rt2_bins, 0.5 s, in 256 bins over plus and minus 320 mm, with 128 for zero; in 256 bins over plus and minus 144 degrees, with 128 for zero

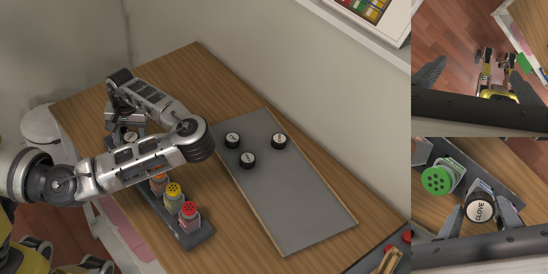R 345 -224 937, 0 0 -100, -23 97 0, 57. L 348 249 1169, 0 0 -100, 0 -100 0, 110. Base. Camera -479 -719 1973, 64 21 -74, 31 -95 0

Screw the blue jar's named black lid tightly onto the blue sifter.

0 128 128 128 128 128 148 146 128 128 128 128 128 128 0 128 128 128
